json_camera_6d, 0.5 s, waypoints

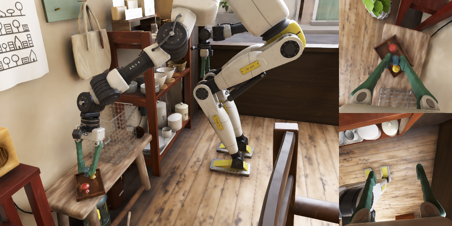R 237 -264 1711, 4 91 42, 36 -40 84, 124. L -300 206 940, -12 98 16, -94 -16 29, 23. Camera 951, -4 -91 -42
{"right": {"position": [0.237, -0.264, 1.711], "rotation": [-0.932, -0.114, 0.344, 0.360, -0.403, 0.841], "gripper": 0.124}, "left": {"position": [-0.300, 0.206, 0.940], "rotation": [-0.307, 0.119, -0.944, -0.944, -0.163, 0.287], "gripper": 0.023}}

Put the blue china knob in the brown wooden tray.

{"right": {"position": [0.237, -0.264, 1.711], "rotation": [-0.932, -0.116, 0.343, 0.360, -0.404, 0.841], "gripper": 0.124}, "left": {"position": [-0.301, 0.209, 0.943], "rotation": [-0.307, 0.119, -0.944, -0.944, -0.166, 0.286], "gripper": 0.012}}
